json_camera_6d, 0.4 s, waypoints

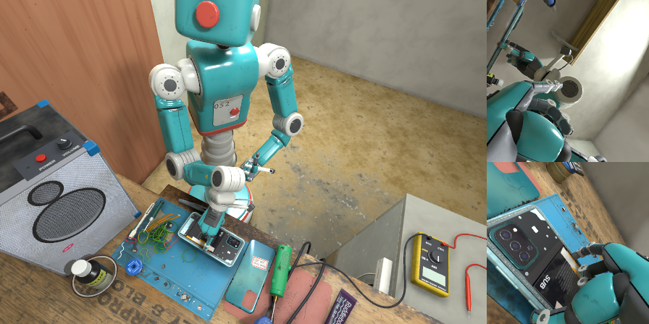R -74 185 620, -9 63 77, -44 67 -59, 41, tips 11 -1 81, 10 70 78, 4 30 42, -7 28 37, -15 27 34. L 28 7 683, 15 -55 -82, 35 -75 56, 50, tips 10 8 79, 15 -81 77, 4 -25 69, -7 -26 70, -16 -51 72. Camera 651, 7 -58 -81
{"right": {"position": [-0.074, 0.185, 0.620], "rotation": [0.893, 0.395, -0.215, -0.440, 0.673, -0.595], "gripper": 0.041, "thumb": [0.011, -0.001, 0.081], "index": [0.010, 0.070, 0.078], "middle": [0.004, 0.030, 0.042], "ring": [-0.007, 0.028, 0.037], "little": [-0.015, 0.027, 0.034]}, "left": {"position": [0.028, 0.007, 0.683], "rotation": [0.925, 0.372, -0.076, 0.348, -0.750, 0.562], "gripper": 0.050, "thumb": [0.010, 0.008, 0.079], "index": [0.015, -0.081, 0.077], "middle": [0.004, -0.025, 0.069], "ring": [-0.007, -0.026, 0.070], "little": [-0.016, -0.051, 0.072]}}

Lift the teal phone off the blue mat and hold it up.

{"right": {"position": [-0.069, 0.184, 0.616], "rotation": [0.908, 0.370, -0.195, -0.409, 0.687, -0.601], "gripper": 0.026, "thumb": [0.010, 0.019, 0.079], "index": [0.012, 0.044, 0.078], "middle": [0.004, 0.030, 0.042], "ring": [-0.007, 0.028, 0.036], "little": [-0.014, 0.027, 0.034]}, "left": {"position": [0.031, 0.010, 0.685], "rotation": [0.939, 0.340, -0.051, 0.307, -0.764, 0.568], "gripper": 0.050, "thumb": [0.010, 0.008, 0.079], "index": [0.015, -0.081, 0.075], "middle": [0.004, -0.025, 0.069], "ring": [-0.007, -0.025, 0.070], "little": [-0.016, -0.051, 0.072]}}
